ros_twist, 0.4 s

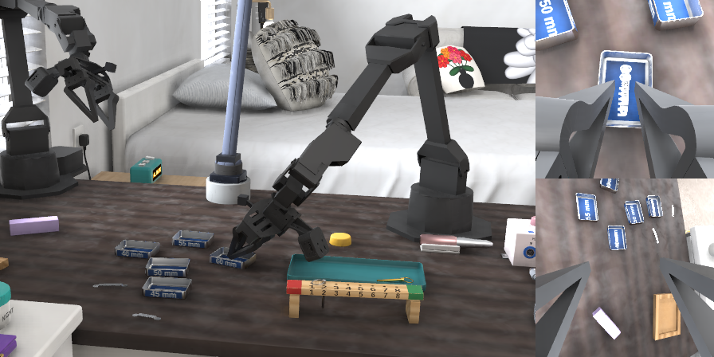R 313 -146 945, 34 46 -82, 92 0 39, 66. L 367 135 739, -11 -60 -79, -98 18 0, 19. Camera 1508 486 1203, -93 -24 -26, -26 97 2

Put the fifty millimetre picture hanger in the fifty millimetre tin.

right_twist: {linear: {x: 0.000, y: 0.000, z: 0.000}, angular: {x: 0.00, y: 0.00, z: 0.00}}
right_gripper: {position: 0.066}
left_twist: {linear: {x: 0.001, y: -0.002, z: -0.017}, angular: {x: 0.00, y: 0.00, z: 0.00}}
left_gripper: {position: 0.019}
